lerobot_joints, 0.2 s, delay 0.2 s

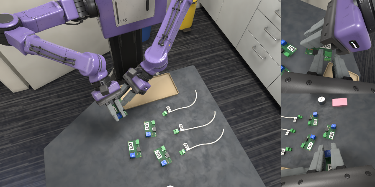R joints -55 114 -125 121 52 58 36, 566 -234 113, 67 15 -73, 23 -97 0, 18. L joints 134 -11 40 87 59 -22 91, 505 -206 114, 18 -77 -62, -98 -22 0, 26. Torso joints 628. Camera 901 -264 795, -49 17 -85, 37 93 -2
{"right_j1.pos": -54.8, "right_j2.pos": 113.7, "right_j3.pos": -124.6, "right_j4.pos": 121.5, "right_j5.pos": 52.2, "right_j6.pos": 58.3, "right_j7.pos": 35.7, "right_grip.pos": 19, "left_j1.pos": 134.3, "left_j2.pos": -11.1, "left_j3.pos": 39.7, "left_j4.pos": 87.1, "left_j5.pos": 59.2, "left_j6.pos": -22.3, "left_j7.pos": 90.7, "left_grip.pos": 27, "t1.pos": 627.8}

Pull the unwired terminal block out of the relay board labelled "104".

{"right_j1.pos": -54.8, "right_j2.pos": 113.6, "right_j3.pos": -124.6, "right_j4.pos": 121.5, "right_j5.pos": 52.3, "right_j6.pos": 58.3, "right_j7.pos": 35.7, "right_grip.pos": 0, "left_j1.pos": 134.4, "left_j2.pos": -11.0, "left_j3.pos": 39.8, "left_j4.pos": 87.4, "left_j5.pos": 59.3, "left_j6.pos": -22.0, "left_j7.pos": 90.5, "left_grip.pos": 0, "t1.pos": 627.8}
